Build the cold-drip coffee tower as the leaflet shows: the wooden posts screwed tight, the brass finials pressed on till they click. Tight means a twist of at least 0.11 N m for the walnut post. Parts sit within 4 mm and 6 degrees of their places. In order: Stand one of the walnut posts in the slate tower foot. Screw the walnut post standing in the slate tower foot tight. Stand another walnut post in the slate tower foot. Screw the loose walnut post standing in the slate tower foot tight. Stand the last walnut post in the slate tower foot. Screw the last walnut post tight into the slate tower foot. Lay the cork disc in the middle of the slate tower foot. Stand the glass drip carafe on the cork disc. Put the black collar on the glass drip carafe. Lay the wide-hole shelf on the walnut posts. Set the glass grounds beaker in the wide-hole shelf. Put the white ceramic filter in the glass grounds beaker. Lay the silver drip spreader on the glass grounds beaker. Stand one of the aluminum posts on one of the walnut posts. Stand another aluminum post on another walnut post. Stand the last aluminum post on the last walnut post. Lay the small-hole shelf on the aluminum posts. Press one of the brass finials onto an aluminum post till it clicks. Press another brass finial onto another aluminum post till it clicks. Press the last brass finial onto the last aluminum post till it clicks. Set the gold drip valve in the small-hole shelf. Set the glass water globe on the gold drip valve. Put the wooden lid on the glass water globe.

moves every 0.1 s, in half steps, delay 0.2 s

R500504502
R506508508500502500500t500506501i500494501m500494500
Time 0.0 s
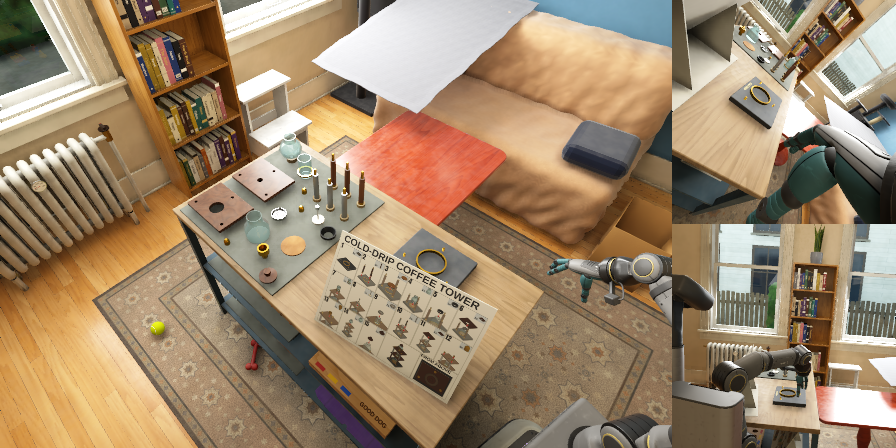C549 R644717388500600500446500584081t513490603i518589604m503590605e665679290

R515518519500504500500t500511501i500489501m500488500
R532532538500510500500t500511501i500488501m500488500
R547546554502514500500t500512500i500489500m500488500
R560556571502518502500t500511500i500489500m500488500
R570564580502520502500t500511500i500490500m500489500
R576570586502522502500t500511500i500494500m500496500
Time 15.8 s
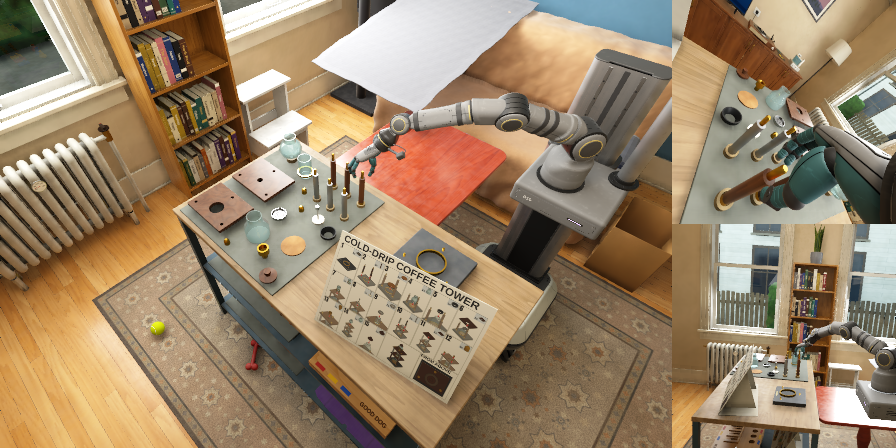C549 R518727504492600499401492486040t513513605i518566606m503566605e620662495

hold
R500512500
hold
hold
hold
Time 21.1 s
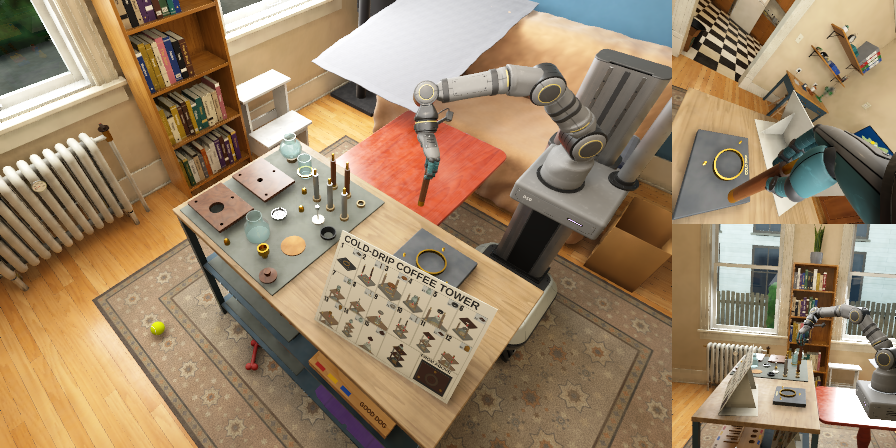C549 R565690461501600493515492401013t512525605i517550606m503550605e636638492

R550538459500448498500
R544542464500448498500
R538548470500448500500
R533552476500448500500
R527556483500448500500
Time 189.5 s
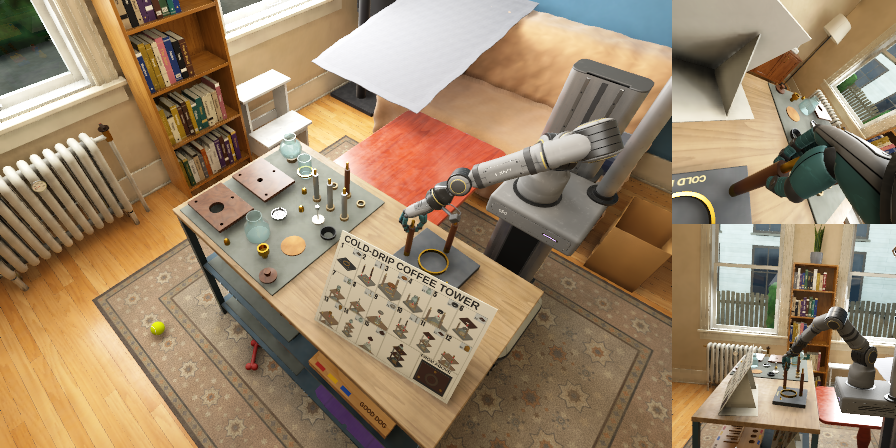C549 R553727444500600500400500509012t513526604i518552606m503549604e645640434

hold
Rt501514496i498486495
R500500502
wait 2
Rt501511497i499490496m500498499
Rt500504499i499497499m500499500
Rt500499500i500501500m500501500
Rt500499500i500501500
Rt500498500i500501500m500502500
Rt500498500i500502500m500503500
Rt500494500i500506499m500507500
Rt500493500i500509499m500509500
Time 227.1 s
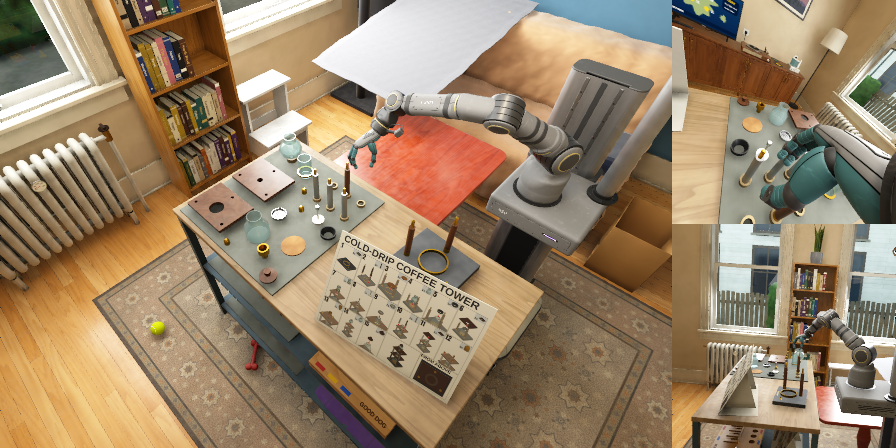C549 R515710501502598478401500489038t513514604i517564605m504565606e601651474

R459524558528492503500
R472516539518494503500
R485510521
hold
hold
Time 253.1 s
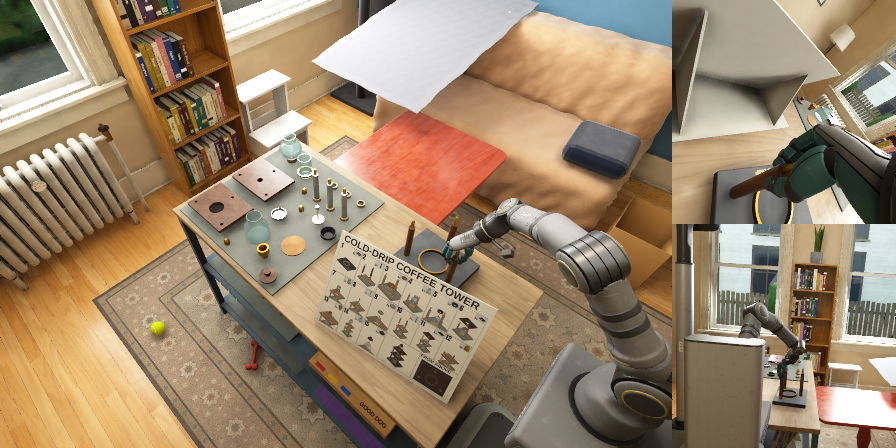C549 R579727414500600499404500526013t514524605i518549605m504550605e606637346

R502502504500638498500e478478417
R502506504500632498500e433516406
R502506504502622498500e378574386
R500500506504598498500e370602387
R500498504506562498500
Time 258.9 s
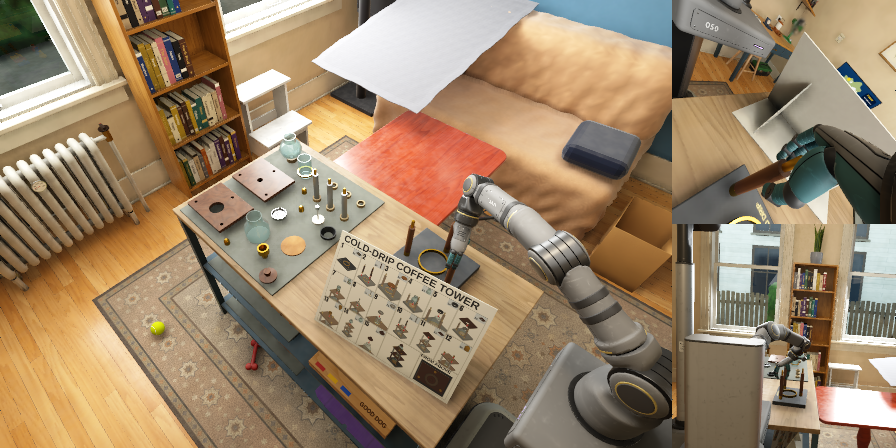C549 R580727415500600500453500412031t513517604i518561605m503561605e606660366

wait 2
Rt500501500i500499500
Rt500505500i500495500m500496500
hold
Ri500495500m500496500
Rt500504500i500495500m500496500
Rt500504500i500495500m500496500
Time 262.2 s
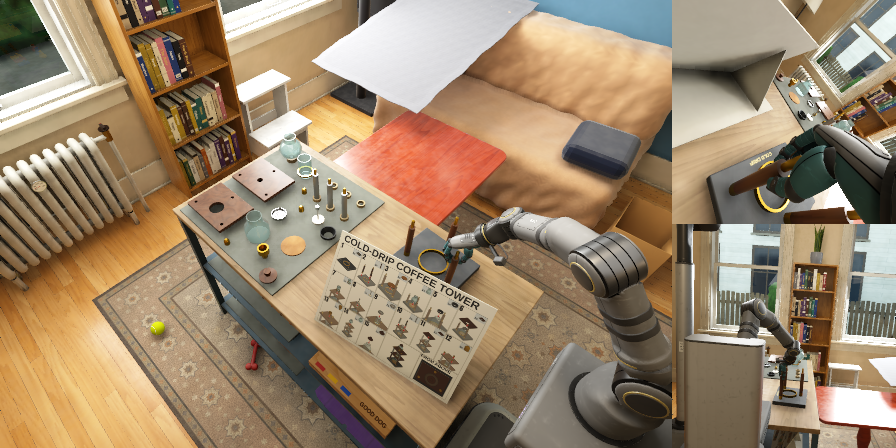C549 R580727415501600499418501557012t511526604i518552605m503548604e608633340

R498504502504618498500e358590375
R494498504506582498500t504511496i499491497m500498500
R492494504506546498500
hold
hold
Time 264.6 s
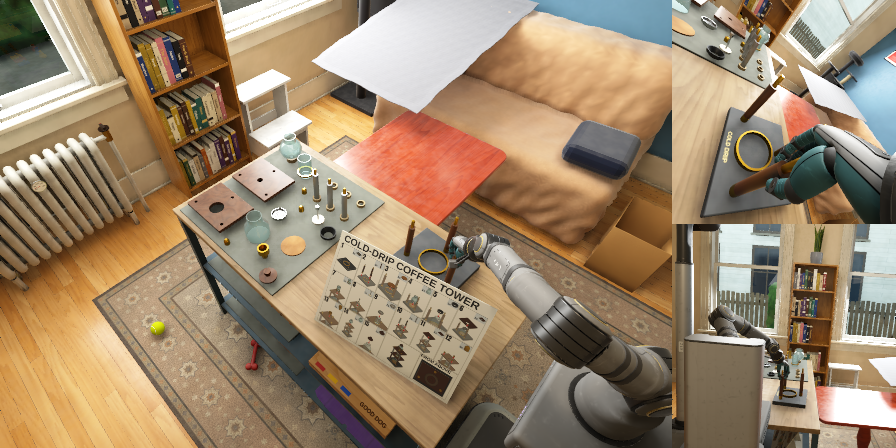C549 R580727415500600500490500600018t512523605i518556605m503551605e588645320

Rt501493500i500504500
Rt501495500
Rt500499501m500503501
hold
hold
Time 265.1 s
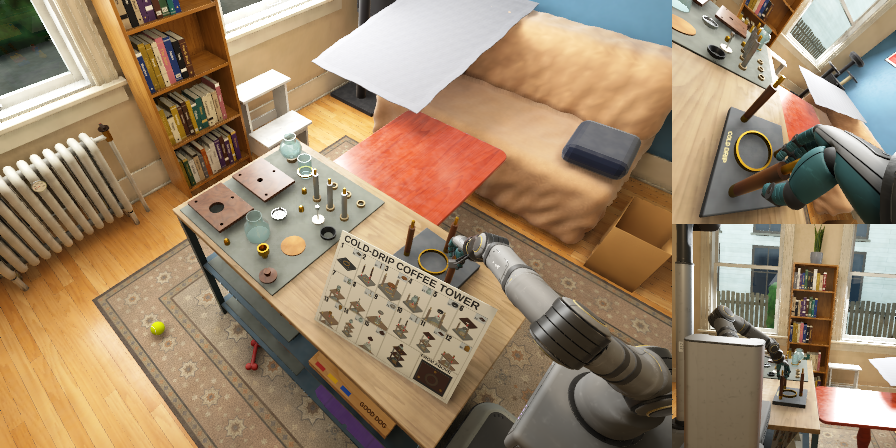C549 R580727415501600500490500599031t513517605i518561605m503561605e587645320

R502504502500482502500
R502506500498450502500e581426562
R502506500498418500500e621406594
R502500502500392500500
R498494504502376502500
R498494504504368504500
R498498504502366504500
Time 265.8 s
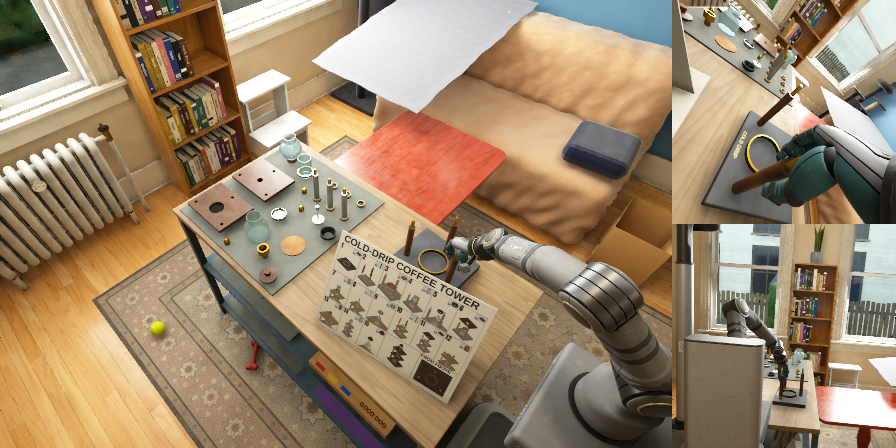C549 R580728415501600498449502586031t513518605i518561605m503561605e604633335

R500502502500366504500
R502504500498366502500
R502504498498366500500
R504504496498366500500
R504504496498366500500
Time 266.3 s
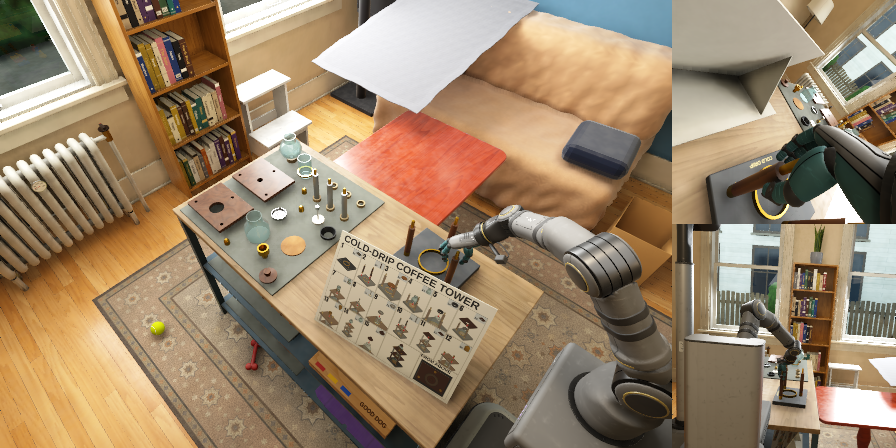C549 R579727415500600501401500513031t513518605i518561605m503561605e607640351

R504504498498368500500
R504504498498368500500
R504504500498378500500
R502504498498414500500
R502504500498452500500
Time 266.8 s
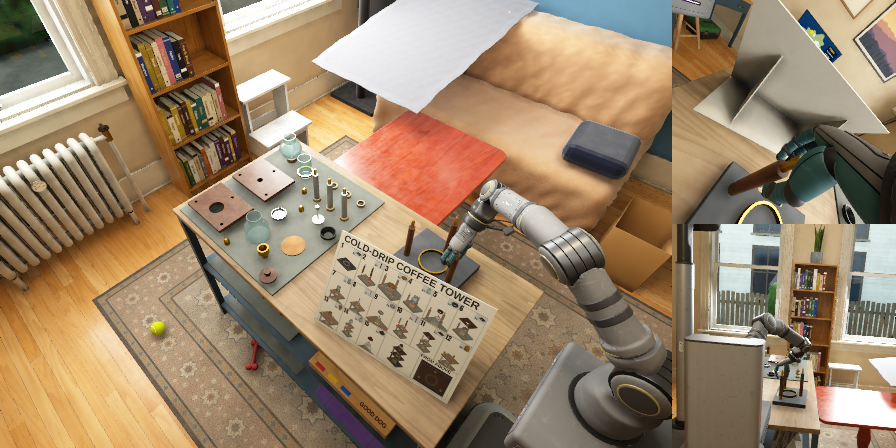C549 R579727415500600501429500429031t513518605i518561605m503561605e606656364

hold
R500502500
hold
hold
R500502500
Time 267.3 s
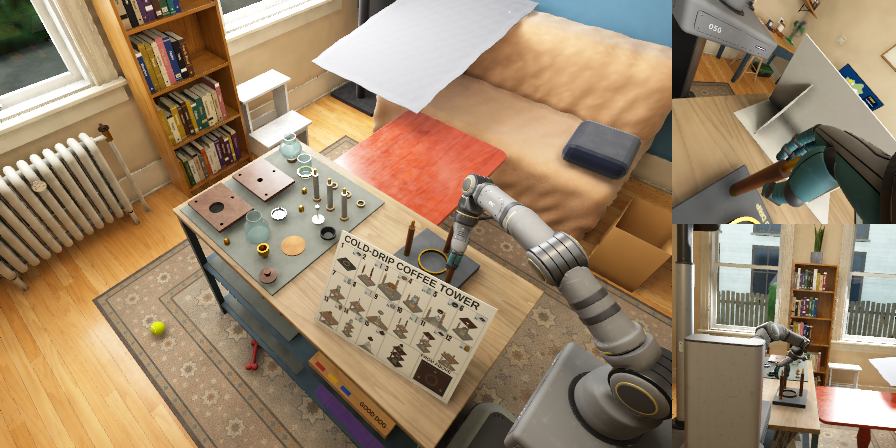C549 R580727415500600500453500412031t513518605i518561605m503561605e606660366

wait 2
Rt500505500i500497500m501496500
Rt500507500i500495500m501494500
hold
Rt500506500i500495500m500494500
Rt500505500i500495500m500494500
Rt500501500i500495500m500494500
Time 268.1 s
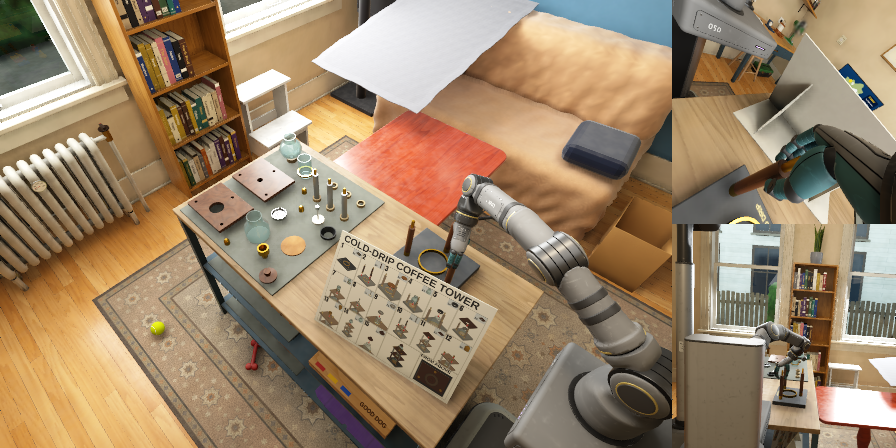C549 R580727415500600500453500412020t513524605i518556605m504556606e606660366

Ri500499500m500494499
Rt500504499i500499500m500499500
Rt501511497i500496499m500499499
R502502500t501515496i500493498m500498499
Rt501513496m500497498
Ri499493498m500496498
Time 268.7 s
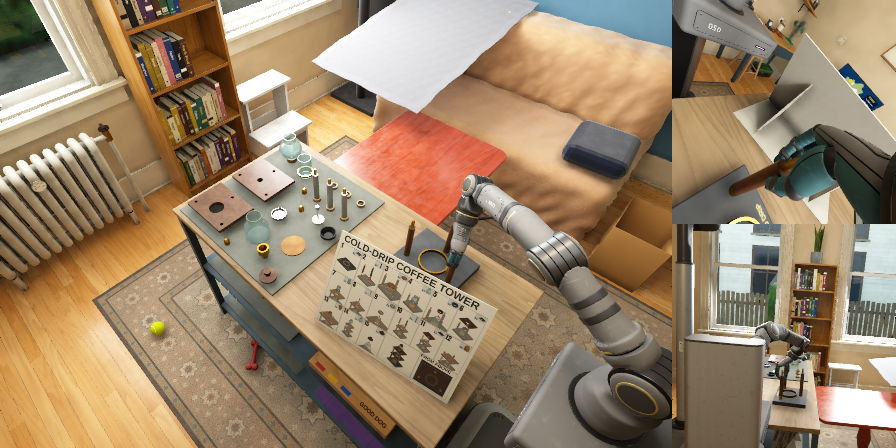C549 R580727415500600500453500412013t513526605i518553606m504551606e606660366

R500502498
hold
R500502498500510500500t501513496i500492497
R500502500500552500500
R500502500500598500500t502515495i500491497m500496498
R500502500500634500500
R498500500500648500500t503515495
R498500500500654500500
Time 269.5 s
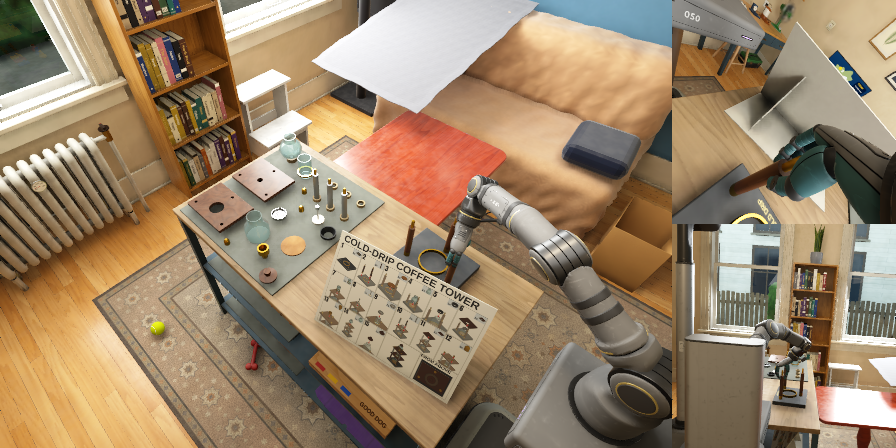C549 R580727415500600500429500430012t512527604i519553605m503550605e606652362

R498500500500654500500
R498500500500656500500
R500502502500654500500e499436400
R500502502500656500500
R500502502500652500500
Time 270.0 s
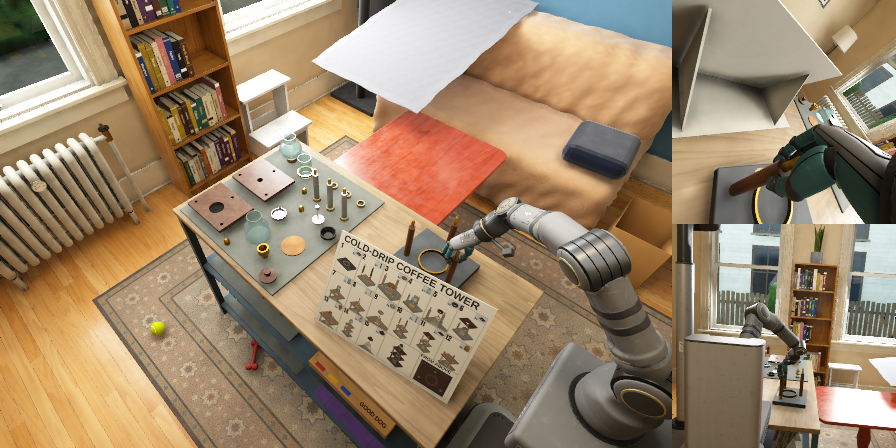C549 R580727415500600500404500526012t512526605i519552605m503549604e607636345

R502504500500640498500e439504401
R502504502502626498500e386560384
R498500504504604498500
R496498504506568498500
Rt503514496i498489497
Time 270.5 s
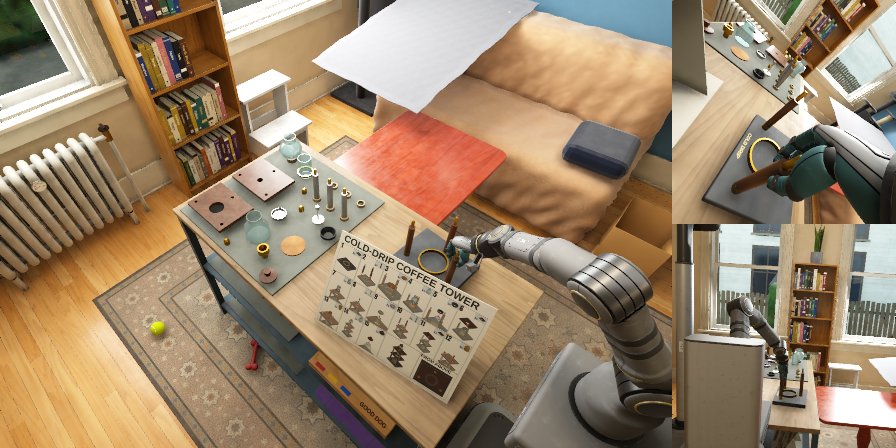C549 R580728414500600497468503595012t512528604i519554605m503550604e594639326

R498498506504512500500
hold
hold
Rt504513496i499492497m500498499
Rt501506499i500497499m500499500
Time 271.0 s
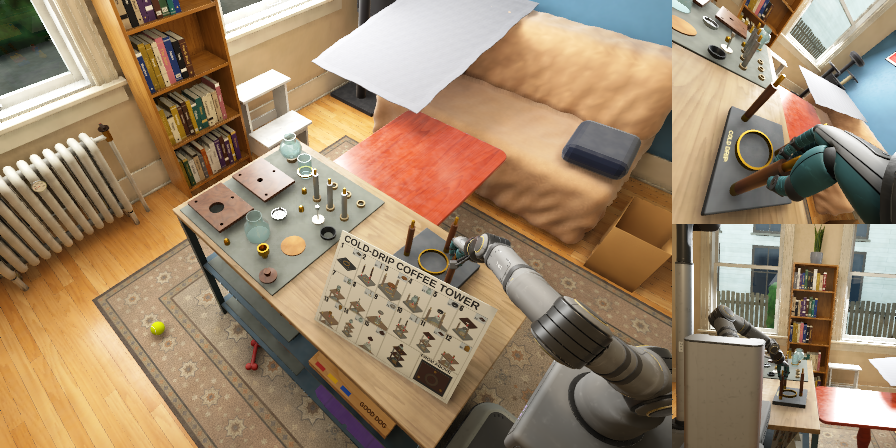C549 R580728415500600500490500599012t512526605i518553606m503549604e588645320

Rt499500500i500501500m500501500
Rt500499500i500501500
Rt500499500i500502500m500502500
Rt500499499i500503500m500503500
Rt500497499i500505500m500506500
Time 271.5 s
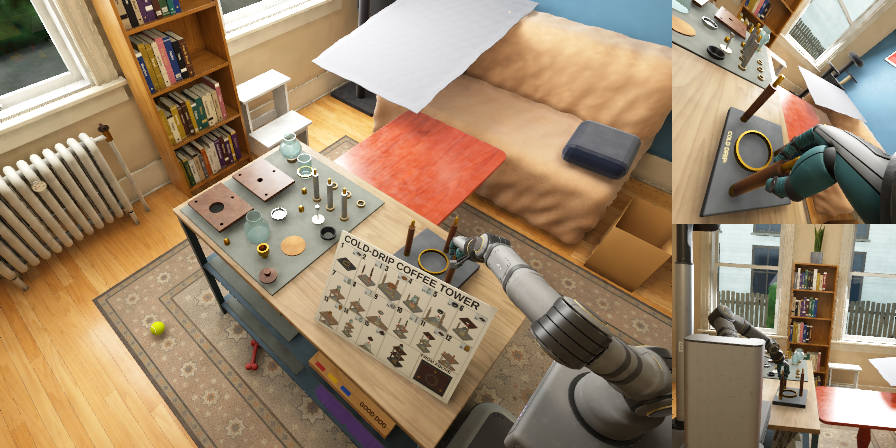C549 R580727415500600500490500599016t511523605i518554605m503550605e588645320

Rt501493499i500507500m500509500
Ri500505500
Rt501496500
Rt501500501
Rm500501501
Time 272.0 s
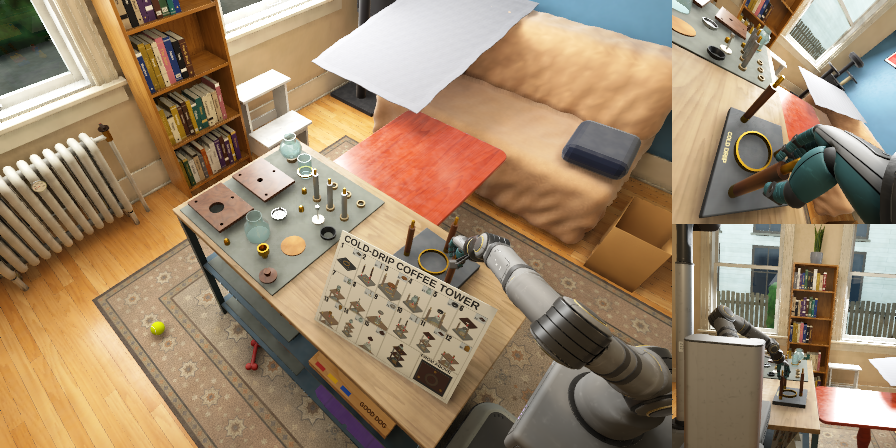C549 R580727415500600500489500599031t512517604i518561606m503560605e588645320

R500502500500498500500t500501500
R502504500498474500500
R502508500498440500500e592420573
R502506502498408500500e629406603
R500498504500386502500
R498492504502374502500
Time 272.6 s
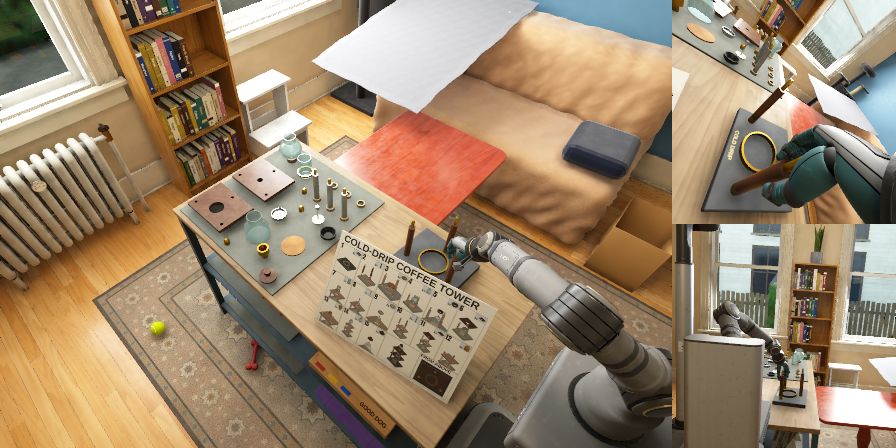C549 R580729414501600498466502594031t513518604i518561606m503561606e597636329

R498494502504368504500
R498498502502366504500
R500502500500366504500
R502502500498366502500
R504504498498366500500
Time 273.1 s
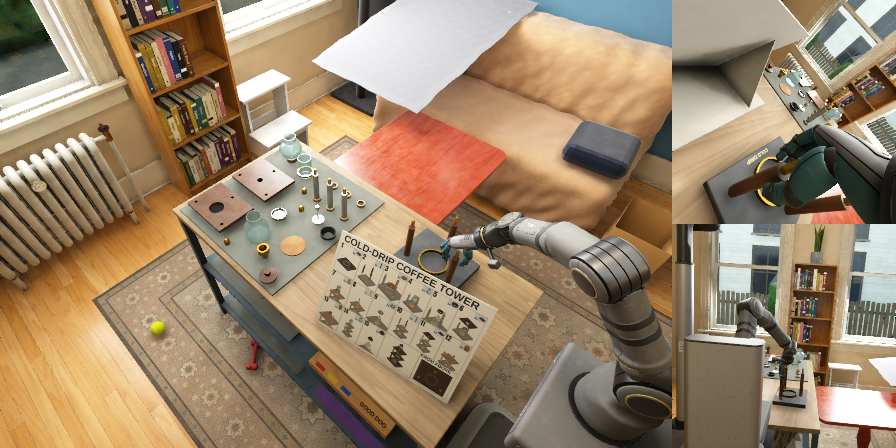C549 R579727415500600500406500534031t512518604i518561606m503561606e607636345

R504504498498366500500
R504506498498368500500
R504504498498368500500
R504504498498368500500
R502504498498386500500
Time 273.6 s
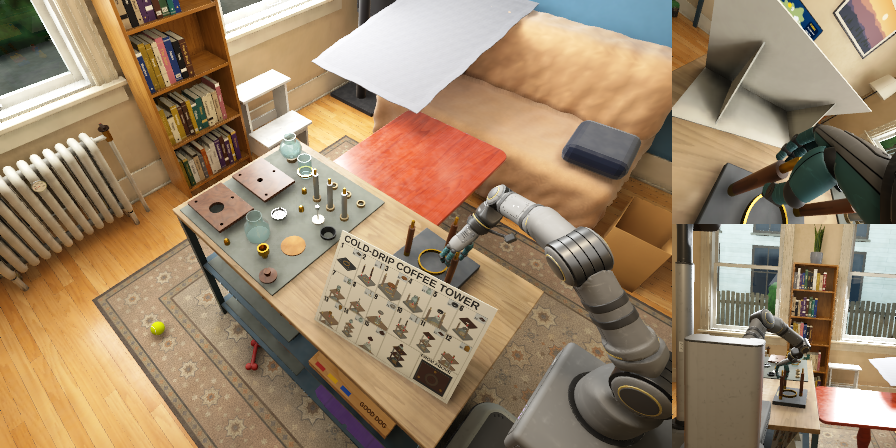C549 R579727415500600501415500447031t512518604i518561606m503561606e606650360

R502504500498426500500
hold
R502502500500488500500
hold
R500502500
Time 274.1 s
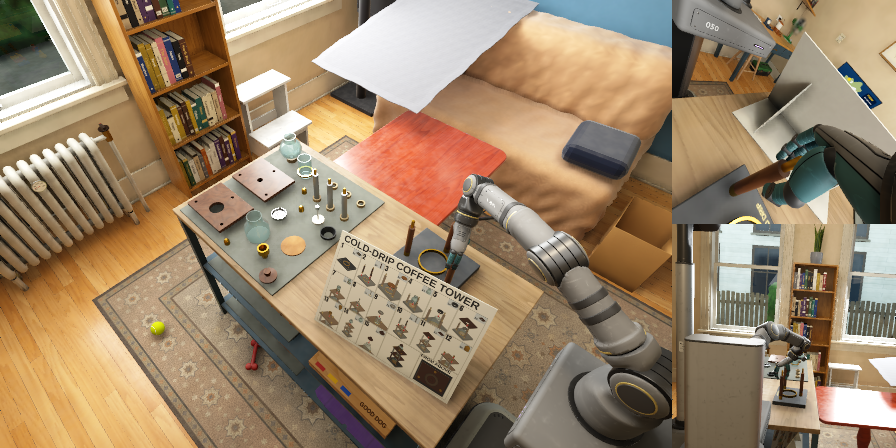C549 R580727415500600500452500412031t512518604i518561606m503561606e606660366

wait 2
Rt500505500i500494500m500494500
R500502498
Rt500505500i500494500m500494500
Rt500504500i500494500m500494500
Rt500504500i500494500m500494500
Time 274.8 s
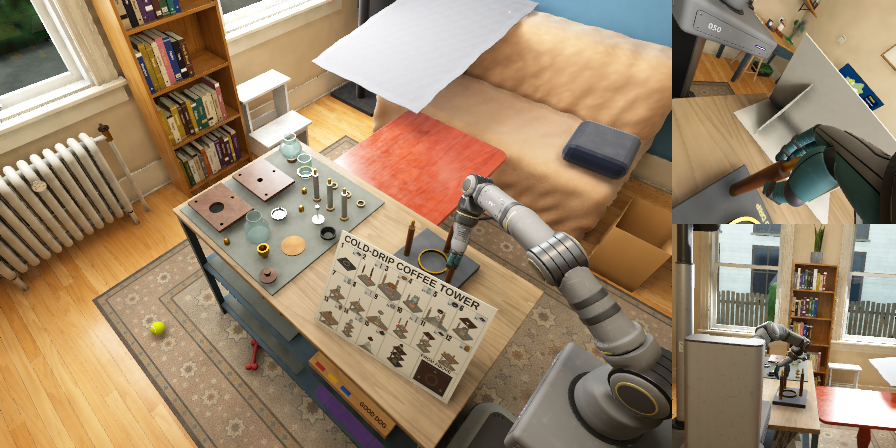C549 R580727415500600500453500412022t513521604i518556606m503556606e606660366

Rt500504500i500494500m500494500
Rt500499500i500498500m500494500
Rt500502499i500497499m500498499
Rt501507498i499494498m501498498
Rt501513497i499491497m501497498
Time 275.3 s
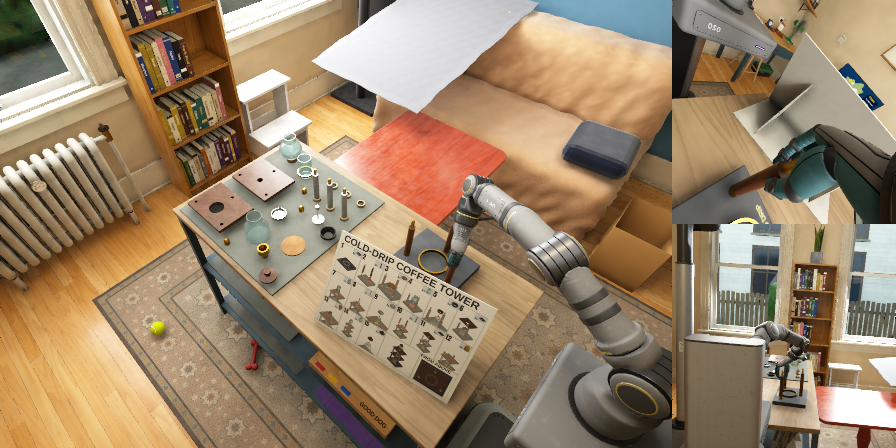C549 R580727414500600500453500412014t513523604i518551606m503549606e606660366

Rt501512497i499492497
hold
Rm500496498
hold
R500502502500522500500i500491497
R500502502500566500500t501512497
R500502502500610500500
R500500502500640500500
R500500502500650500500t502513496i498490497
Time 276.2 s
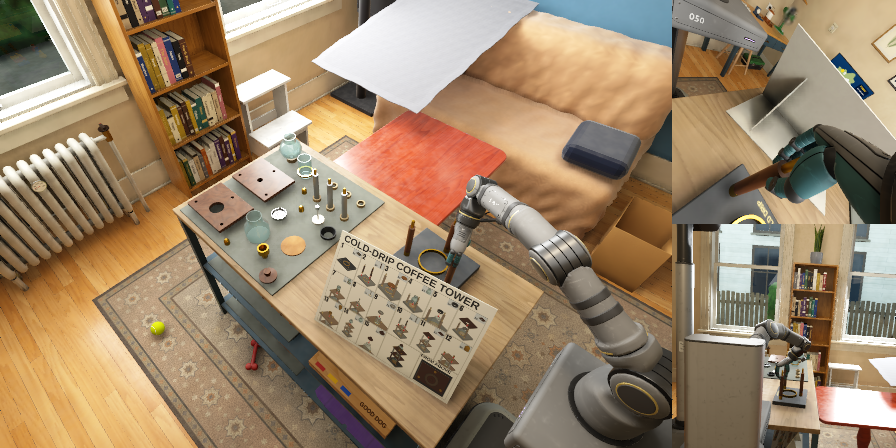C549 R579727415500600500432500427013t512525604i519551606m503549605e606655363

R500500502500654500500t502514496
R500502502500654500500
R502502502500654500500
R502502502500654500500
R504502502500654500500
